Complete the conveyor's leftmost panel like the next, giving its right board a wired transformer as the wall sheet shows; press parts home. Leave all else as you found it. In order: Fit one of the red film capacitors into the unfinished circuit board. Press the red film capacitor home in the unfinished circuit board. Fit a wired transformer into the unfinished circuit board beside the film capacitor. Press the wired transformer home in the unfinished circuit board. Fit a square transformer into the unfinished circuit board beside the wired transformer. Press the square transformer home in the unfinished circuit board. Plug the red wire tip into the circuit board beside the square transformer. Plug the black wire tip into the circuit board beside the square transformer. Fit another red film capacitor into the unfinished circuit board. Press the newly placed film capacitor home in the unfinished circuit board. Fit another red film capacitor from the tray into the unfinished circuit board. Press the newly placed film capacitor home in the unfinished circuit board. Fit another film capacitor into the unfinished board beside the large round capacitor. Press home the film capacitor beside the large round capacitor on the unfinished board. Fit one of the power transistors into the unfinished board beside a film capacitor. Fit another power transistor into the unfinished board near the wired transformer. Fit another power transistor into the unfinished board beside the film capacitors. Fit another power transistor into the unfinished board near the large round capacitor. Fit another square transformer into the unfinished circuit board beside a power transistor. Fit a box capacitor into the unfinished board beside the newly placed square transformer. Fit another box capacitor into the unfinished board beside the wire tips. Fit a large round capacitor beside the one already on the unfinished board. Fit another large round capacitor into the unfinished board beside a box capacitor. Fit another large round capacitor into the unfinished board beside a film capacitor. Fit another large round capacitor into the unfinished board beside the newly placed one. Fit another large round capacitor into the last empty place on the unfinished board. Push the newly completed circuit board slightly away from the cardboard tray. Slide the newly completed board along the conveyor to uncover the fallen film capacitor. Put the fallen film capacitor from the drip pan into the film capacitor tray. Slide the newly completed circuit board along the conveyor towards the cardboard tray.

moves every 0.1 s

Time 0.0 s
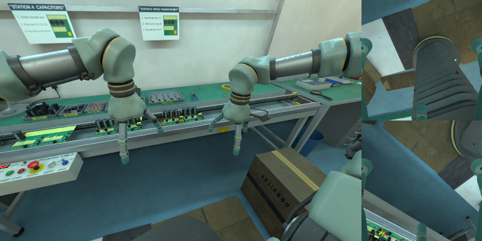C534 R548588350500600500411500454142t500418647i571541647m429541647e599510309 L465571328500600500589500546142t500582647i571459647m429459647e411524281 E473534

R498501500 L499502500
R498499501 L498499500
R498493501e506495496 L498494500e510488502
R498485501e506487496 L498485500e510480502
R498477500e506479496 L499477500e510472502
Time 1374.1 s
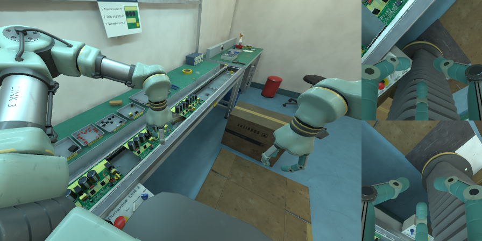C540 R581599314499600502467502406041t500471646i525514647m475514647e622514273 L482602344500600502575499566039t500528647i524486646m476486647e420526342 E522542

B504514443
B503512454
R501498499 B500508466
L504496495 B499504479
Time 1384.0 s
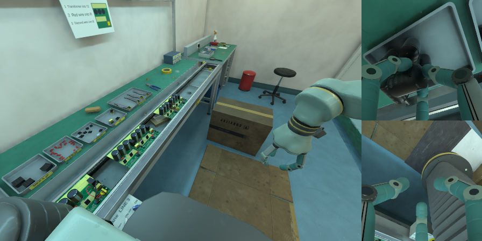C541 R581600314500600501467501405041t500471646i525514647m475514647e623515271 L309628289498600496542504590021t500508644i522489645m480490645e367566254 E522542

L503475504
L503476504
L503481503t500489494m522507489
L503489502
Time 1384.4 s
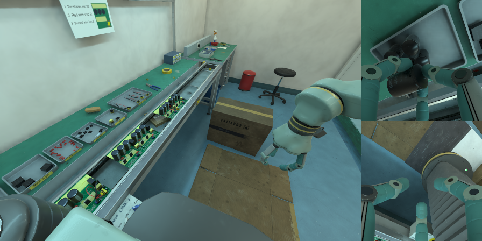C541 R581600314500600501467501405041t500471646i525514647m475514647e622515271 L309619290498600496542504591021t500508644i522489645m480490645e366560254 E522542

L502496502
hold
Li475510487m523508488
hold
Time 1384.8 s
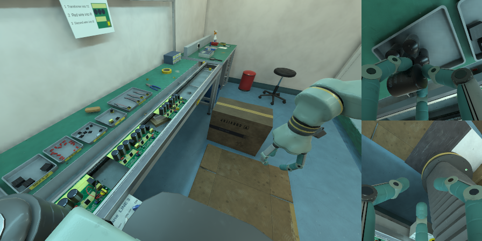C541 R581600314500600501467501405041t500471646i525514647m475514647e623515271 L309618290499600496542504591021t500508644i522489645m480489645e366559254 E522542

hold
hold
L502500500
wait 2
Lt501490495i474510487m523507488
hold
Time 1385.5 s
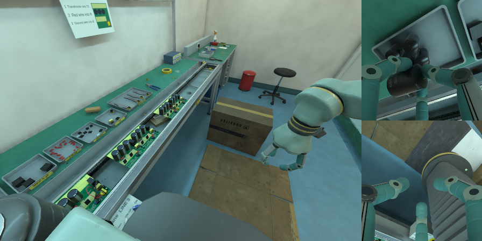C541 R581600314500600501467501405041t500471646i525514647m475514647e623515271 L309618290499600496542504590021t500508644i522489645m480489645e366559254 E522542

hold
Lt501493496i478508490m521505490
Lt501495497i480506491m519504491
Lt501496498i481506492m518503492
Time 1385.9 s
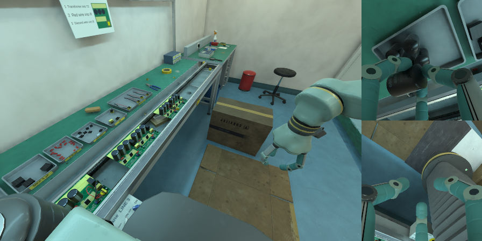C541 R581600314500600501467501405041t500471646i525514647m475514647e622515271 L309618290499600496542504590022t500508644i523488646m480488645e366559254 E522542

Lt501497499i482505493m517503493
Lt501498499m516503493
Lt501498499i483504493m515503494
Lt501498499
Lt501499499m515502494
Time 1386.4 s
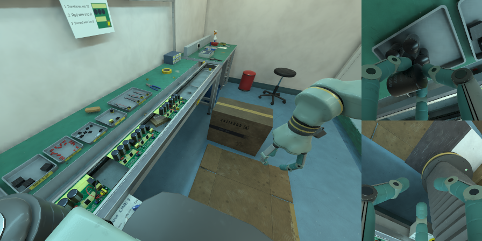C541 R581600314500600501467501405041t500471646i525514647m475514647e623515271 L309618290499600496542504590023t500509645i523488646m480488645e366559254 E522542

Lt501499499
Lt501499499m514502494
Lt501499500i484503494
Lt501499500
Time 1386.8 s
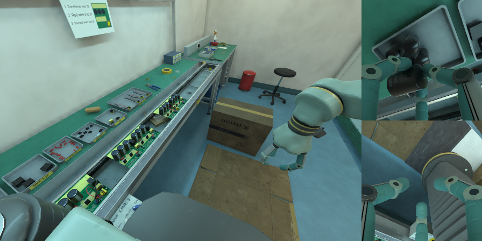C541 R581600314500600501467501405041t500471646i525514647m475514647e623515271 L309618290499600496542504590023t500510644i523488646m479488645e366559254 E522542

Lt501499500
Lt501499500
Lt501499500
Lt501499500
Lt501499500
Lt501499499
Lt501499499i483503494
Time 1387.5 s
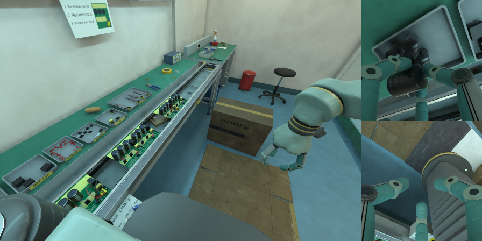C541 R581600314500600501467501405041t500471646i525514647m475514647e623515271 L309618290499600496542504590023t500510645i523488646m479488645e366559254 E522542

Lt501499499
Lt501499500
Lt501499500
Lt501499500i483502494
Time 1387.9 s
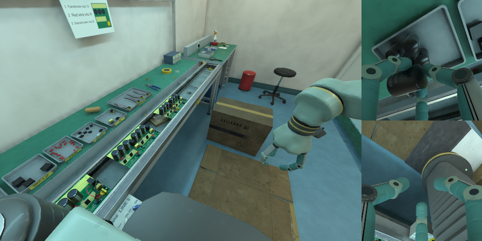C541 R581600314500600501467501405041t500471646i525514647m475514647e623515271 L309618290499600496542504590023t500510645i523488646m479488645e366559254 E522542

Lt501499499
Lt501499499
Lt501499500
Lt501499500
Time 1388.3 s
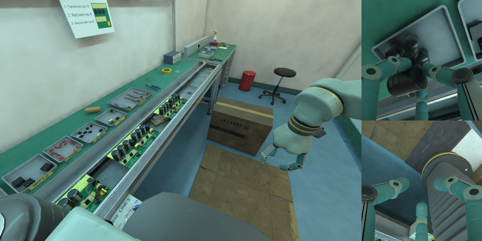C541 R581600314500600501467501405041t500471646i525514647m475514647e623515271 L309618290499600496542504590023t500510645i522488646m479488645e366559254 E522542

Lt501499500
Lt501499500
Lt501499500m514503495
Lt501499499
R501500503500499501500 L506500501500499500500t501499499
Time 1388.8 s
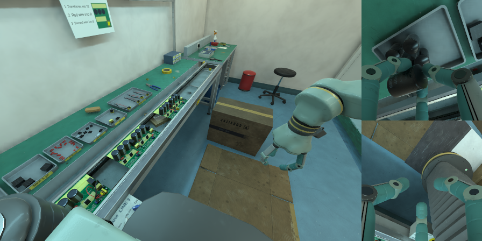C541 R581600314500600501467501405041t500471646i525514647m475514647e623515271 L309618290499600496542504590023t500509645i522487646m479488645e366559254 E522542

R499498504501493502500 L524497505499495498500t501499499e503502474
R498495505502487504500 L544494510498491496500t501499499i483504493e505504466
R497493506503483506500 L558491513497488495500t501499499
R497492506503483507500 L562491515497487494500t501499499
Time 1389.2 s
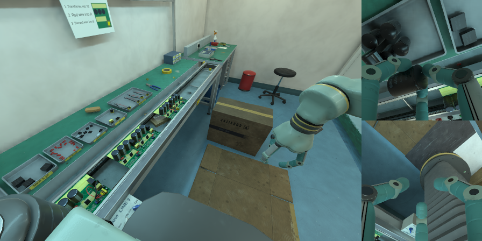C541 R580598315495600503483502401041t500471646i525514647m475514647e624515270 L325616293503600494532504595023t500510645i522487646m479488645e367560248 E522542

R497493506503482506500 L563492515497487494500t501499500m515502495
R496493506504482506500 L562492515496487494500t501499500i484503494e505505475
R496492506504482506500 L562492515496487494500t501499500
R496493506505482506500 L562492515496487493500t501499500
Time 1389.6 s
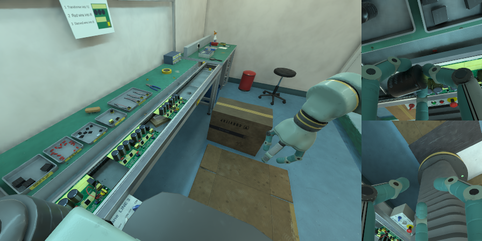C541 R577595316486599506506507400041t500471646i525514647m475514647e627517267 L347613298511599491516507598023t500510645i522487646m479488645e367562245 E522542

R497493507505482505500 L562493515496487493500t501499499
R497493506505483505500 L562492515496487494500t501499499
R497492506506483505500 L562493515495488494500t501499499
R497493506506483505500 L562493515495488494500t501499500
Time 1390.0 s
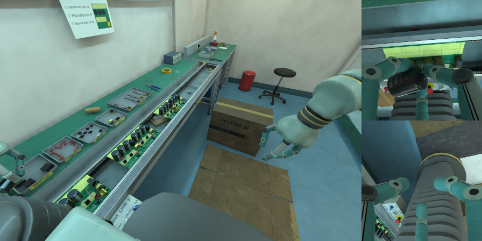C541 R575592318478597510527515405041t500471646i525514647m475514647e629520265 L370609303520597489501511599023t500510645i522487646m479488645e367564248 E522542

R497493506506482505500 L561493515494488494500t501499500i484504493e502508491
R497493506507482505500 L561493515494487494500t501499500e501506493
R497492506507483505500 L561493514494487494500t501499499e502512497
R497493506508483504500 L562494514494487495500t501499499i484503494m515502494e502516499
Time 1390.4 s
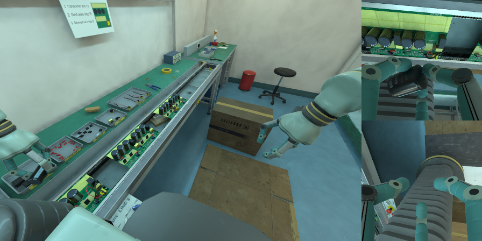C541 R573589319470595512547525415041t500471646i525514647m475514647e631522263 L393605308528595486486519597023t500510645i522488645m479488645e366567256 E522542

R497491506508483504500 L562493515494488495500t501499499e502515502
R497493506508483504500 L562495516493488495500t501499500
R498493506508484504500 L563494516493488494500t501499500
R497493506509484504500 L563494516493488494500t501499500
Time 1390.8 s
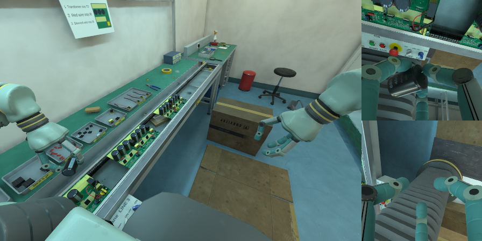C541 R571586320463592515562536431041t500471646i525514647m475514647e633524262 L415602313535592483473528592023t500510645i522488645m479488645e367572270 E522542

R497493506509484504500 L564493517493488494500t501499500
R497492505510484504500 L564493517493489494500t501499500e506513520
R498493506510484504500 L565492516493489494500t501499500e507507522
R497493506510484504500 L565492516492489495500t501499499
